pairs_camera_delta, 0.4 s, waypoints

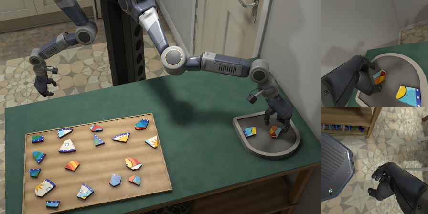R -576 -95 2055, 28 19 94, -39 92 -7, 32, tips 15 23 124, 21 70 125, 4 70 125, -12 70 122, -28 73 109. L 431 72 1432, 1 68 73, -81 -42 41, 33, tips 15 -14 125, 15 -79 125, 7 -45 68, -10 -41 61, -22 -41 54. Base. Camera 1984, -2 -68 -74

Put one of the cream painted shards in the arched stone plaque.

R: position x=+0 y=+0 z=+0 grip=-1 thumb thumb_x=+0 thumb_y=-1 thumb_z=+0 index index_x=+0 index_y=+0 index_z=+0 middle middle_x=+0 middle_y=+0 middle_z=+0 ring ring_x=+0 ring_y=+0 ring_z=+0 little little_x=+0 little_y=+0 little_z=+0 | L: position x=-127 y=+28 z=-37 rotation rx=+0.2 ry=+10.7 rz=+11.8 grip=+8 thumb thumb_x=+0 thumb_y=+5 thumb_z=+0 index index_x=+0 index_y=-6 index_z=+0 middle middle_x=+0 middle_y=+1 middle_z=+5 ring ring_x=+0 ring_y=+0 ring_z=+4 little little_x=+1 little_y=+2 little_z=+6 | base forward=+0 left=+0 turn_left=+0.0
